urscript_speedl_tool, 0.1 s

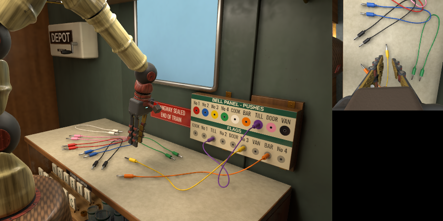R -116 378 982, -15 98 13, 61 -1 79, 28. Base. Camera 486, 0 25 97, 100 -1 0

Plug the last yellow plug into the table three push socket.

speedl(in_tool([0.006, -0.005, 0.057, -0.01, -0.01, -0.06]), a=5)
rq_move(202)
set_base([0.000, 0.000, 0.00])
